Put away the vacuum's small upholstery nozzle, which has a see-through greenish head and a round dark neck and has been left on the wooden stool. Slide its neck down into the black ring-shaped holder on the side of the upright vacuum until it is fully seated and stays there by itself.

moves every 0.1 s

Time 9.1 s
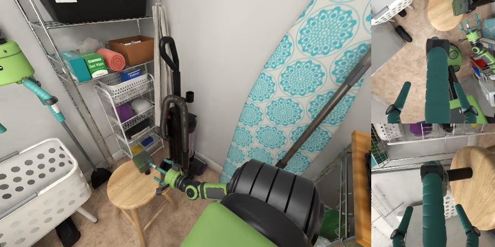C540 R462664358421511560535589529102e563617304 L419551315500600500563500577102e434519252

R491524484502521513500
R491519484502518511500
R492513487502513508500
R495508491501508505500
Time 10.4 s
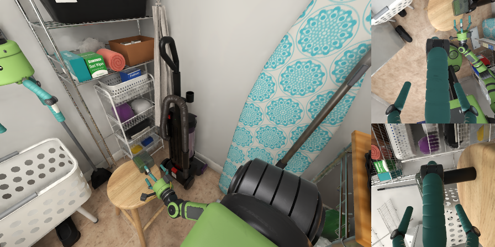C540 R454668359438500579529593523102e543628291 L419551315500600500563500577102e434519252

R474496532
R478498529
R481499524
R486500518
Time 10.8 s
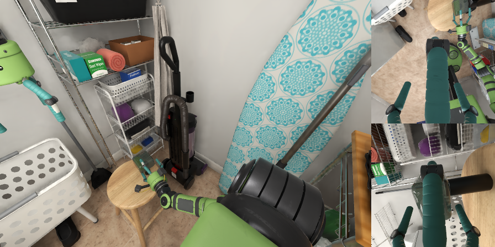C540 R447667367440500580530593523102e534628295 L419551315500600500563500577102e435519252

R490500514
hold
hold
hold
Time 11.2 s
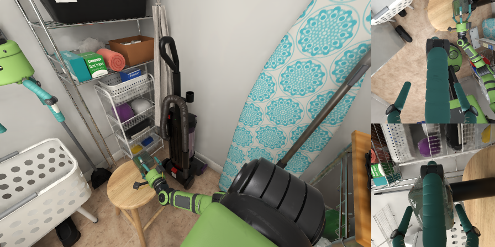C540 R445667370440500580530593523102e531628297 L419551315500600500563500577102e435519252

R499500500500500500460
R499500500500500500460
R500500500500500500460
R500500500500500500466
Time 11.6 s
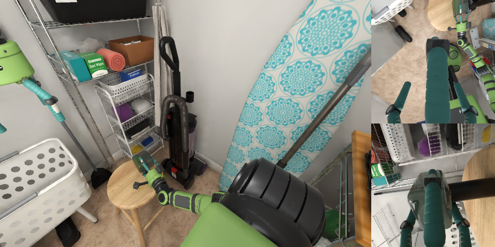C540 R445667370440500580530593523072e530628297 L419551315500600500563500577102e435519252

hold
hold
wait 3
Re498503491
Re495505484
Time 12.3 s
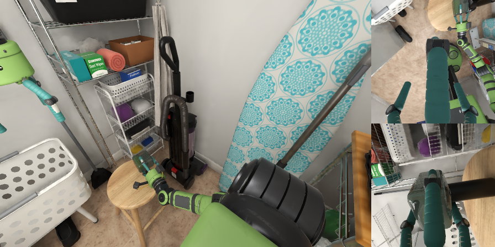C540 R445667370440500580530593523072e530628297 L419551315500600500563500577102e435519252

Re492506478
Re490506478
Re489505479
Re489504480
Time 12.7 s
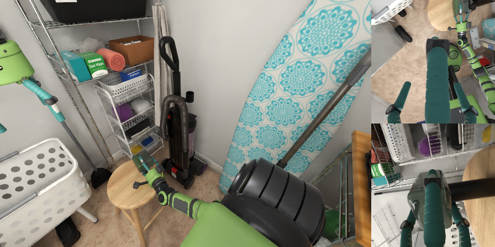C540 R445667370440500580530593523072e528629291 L419550315500600500563500577102e435519252

Re488503481
R501496500e490503480
R504487502500501500500e496503479
R509475505500502500500
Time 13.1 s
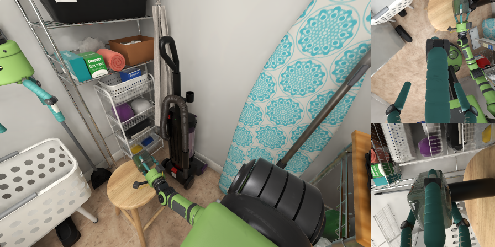C540 R445665370440500580530593522072e525630285 L419551315500600500563500577102e435519252

R517461508500503500500
R524451511500503500500
R530443514501504500500
R533440515501504500500
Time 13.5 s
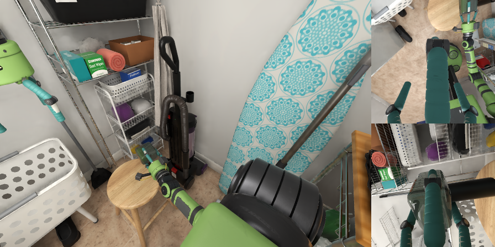C540 R452651373443501582531593521072e528631277 L419550315500600500563500577102e435519252

R535439516501505500500
R536438517501505500500
R537438517501505500500
R538437518501505501500
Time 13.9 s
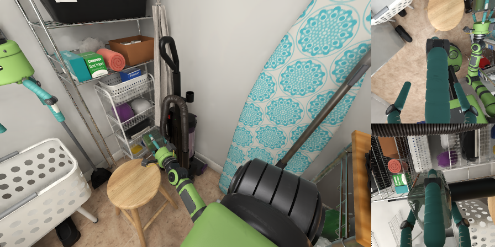C540 R461635378446501584532593520072e528631270 L419550315500600500563500577102e435519252

R539437518500505501500
R539437518500505501500
R540436518500505500500
R540437518501505500500
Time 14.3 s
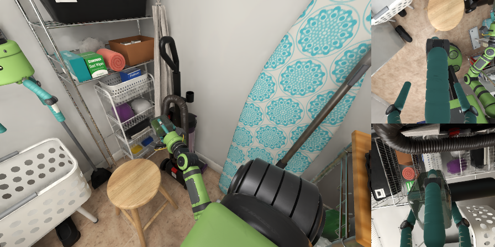C540 R474614384451500587533593518072e523631269 L419550315500600500563500577102e435519252

R541436519501506500500
R540437520501506500500
R541437522500506500500
R541438523500505500500
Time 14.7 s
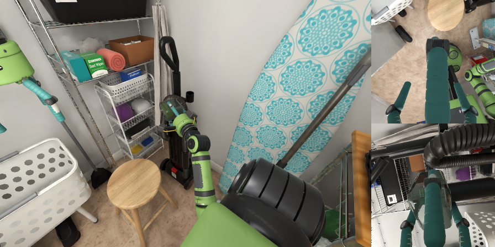C540 R486595390456500590534593517072e519630278 L419550315500600500563500577102e435519252

R542439525500505500500
R542440528500505501500
R542442531500505501500
R542447537500505500500
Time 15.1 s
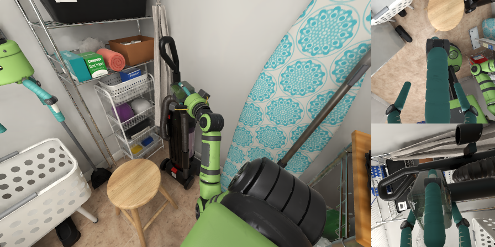C540 R499577399460500592534593515072e519628295 L419550315500600500563500577102e435519252

R541456544500504500500
R540467552501503500500
R536481560
R531492562
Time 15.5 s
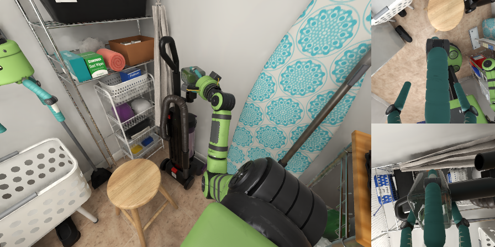C540 R510567415462500593535593514072e525620313 L419550315500600500563500577102e435519252

R525499556
R518502543500501500500
R511503526
hold
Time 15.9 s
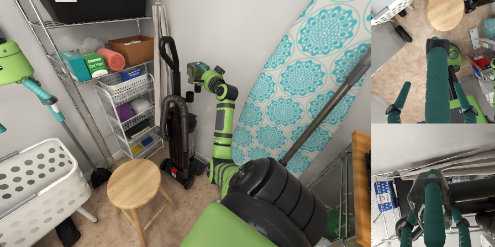C540 R516568428463500593535593514072e530614322 L419550315500600500563500577102e435519252

hold
R500500501
hold
hold
R493501505496500499500
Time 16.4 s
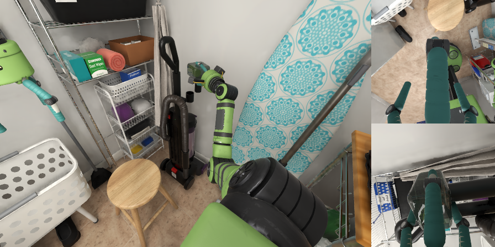C540 R516568428463500593535593514072e530613323 L419550315500600500563500577102e435519252

R486502510492500497500
R475503517486500495500
R470504522483500493500
R471506522484500494500
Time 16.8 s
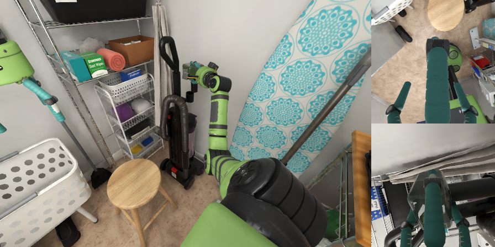C540 R509569433463514592540592501072e527609328 L419550315500600500563500577102e435519252

R477507520487500495500
R485508515
R491507510
R496505506
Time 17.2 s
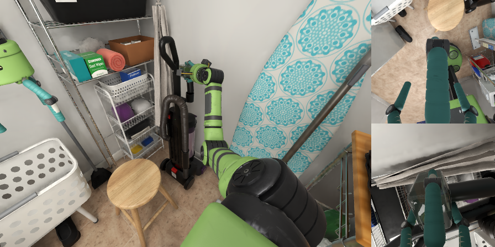C540 R504571438464524590543590493072e524603333 L419550315500600500563500577102e435519252

hold
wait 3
R500501500
R499503500499500500500
R499506500
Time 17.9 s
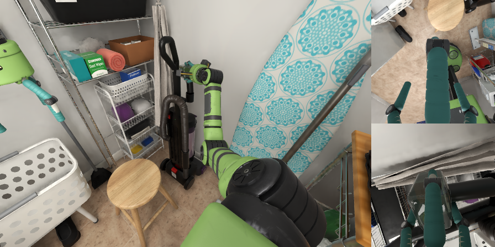C540 R504572439464524590543590493072e524603333 L419550315500600500563500577102e435519252

R499507501
R499507501
R500506501
R500504500501500500500
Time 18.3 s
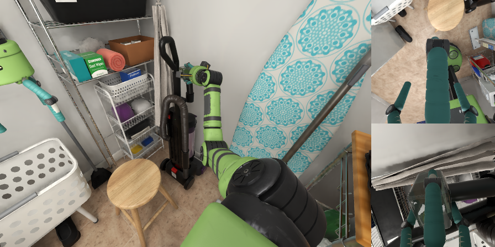C540 R504574439464525590543590492072e524603333 L419550315500600500563500577102e435519252

R500503499503500501500
R500503498504500501500
R501504497506500502500
R501504496507500503500
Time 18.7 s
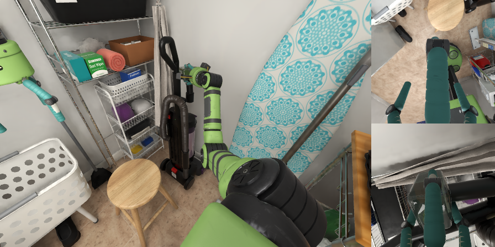C540 R504575439464521591542591496072e524605331 L419550315500600500563500577102e435519252

R502504494507500503500
R502502493508500503500
R503502493508500503500
R503503494507500503500
